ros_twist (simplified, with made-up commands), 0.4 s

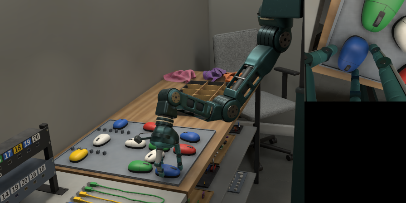R 205 525 37, 3 -9 -100, 28 -95 9, 72, tips 0 -48 152, 36 21 164, -37 21 164. Base. Camera -640 1422 701, 67 -67 -32, -72 -69 -7

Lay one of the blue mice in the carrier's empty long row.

twist: {linear: {x: 0.000, y: 0.000, z: -0.011}, angular: {x: 0.00, y: 0.00, z: 0.00}}
gripper: {position: 0.071}
thumb: {thumb_x: 0.000, thumb_y: 0.000, thumb_z: 0.000}
index: {index_x: 0.000, index_y: 0.000, index_z: 0.000}
middle: {middle_x: 0.000, middle_y: 0.000, middle_z: 0.000}
cmd_vel: {linear: {x: 0.000, y: 0.000}, angular: {z: 0.000}}
